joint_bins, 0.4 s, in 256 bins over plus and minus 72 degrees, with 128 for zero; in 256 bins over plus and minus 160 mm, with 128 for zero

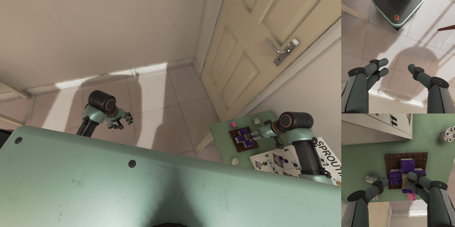R joints -8 37 105 38 -91 -105, 386 -392 817, 4 3 -100, -41 91 1, 38, tips 0 -29 145, 12 28 146, -12 24 144. L joints -18 25 124 24 -103 -34, 316 310 838, 0 0 -100, -67 74 0, 42, tips 0 30 146, 12 -29 147, -12 -28 146. Torso joints 762. Base. Camera 109 14 1502, 43 8 -90, 19 -98 0

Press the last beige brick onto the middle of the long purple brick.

128 129 130 129 126 130 84 128 128 128 128 128 128 128 131 130 128 129 128 129 128 128 84 128 128 128 128 128 128 128 128 128 128 128 128 128
